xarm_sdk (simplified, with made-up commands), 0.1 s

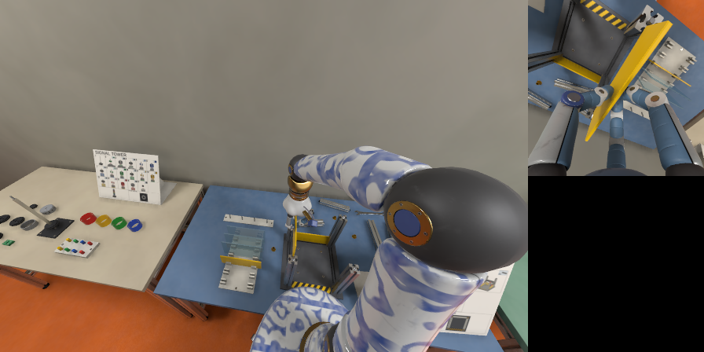R 390 112 295, -7 -3 -100, 0 100 -3, 2, tips 0 -12 146, 7 5 144, -5 4 146. Base. Camera 22 164 853, 73 12 -67, 16 -99 0
arm.set_servo_cartesian([390.0, 112.2, 295.0, -178.0, -3.9, 180.0])
arm.set_gripper_position(10)
arm.move_thumb(0.0, -11.6, 146.0)
arm.move_index(7.0, 4.5, 144.2)
arm.move_middle(-4.9, 4.3, 145.6)
base.move(0.0, 0.0, 0.0)

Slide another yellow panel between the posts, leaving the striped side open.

arm.set_servo_cartesian([392.3, 111.7, 291.3, -178.0, -3.8, 180.0])
arm.set_gripper_position(0)
arm.move_thumb(0.0, 0.6, 139.8)
arm.move_index(-4.0, -2.6, 137.2)
arm.move_middle(7.2, -5.6, 136.5)
base.move(0.1, -0.2, 0.0)
